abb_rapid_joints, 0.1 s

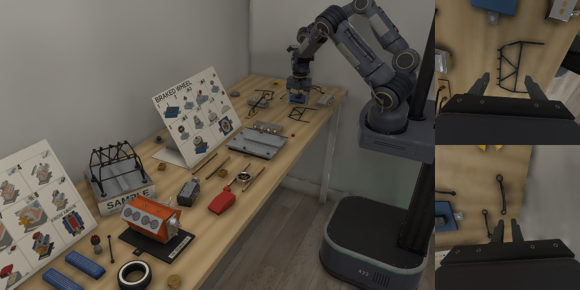R joints 5 46 0 74 -40 68 6, 553 -328 95, -9 -27 -96, 17 -95 26, 15. L joints -16 50 11 93 -35 51 -34, 475 24 63, 1 0 -100, -99 -12 -1, 78. Torso joints 504. Base. Camera -53 1569 751, 47 -73 -50, -85 -53 -3
T_ROB_R: MoveAbsJ [4.9,46.3,0.3,74.4,-39.9,68.1,5.6], vmax, fine, tool0;
T_ROB_R: g_MoveTo 15.2;
T_ROB_L: MoveAbsJ [-16.0,50.4,10.6,92.7,-35.2,51.2,-34.4], vmax, fine, tool0;
T_ROB_L: g_MoveTo 78.0;
Set_torso [503.9];
Set_base [0.0,0.0,0.0];

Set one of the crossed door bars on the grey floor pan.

T_ROB_R: MoveAbsJ [3.9,51.7,0.6,64.8,-39.0,71.9,3.7], vmax, fine, tool0;
T_ROB_L: MoveAbsJ [-16.0,50.4,10.6,92.8,-35.2,51.1,-34.4], vmax, fine, tool0;
Set_base [0.0,-0.1,0.0];
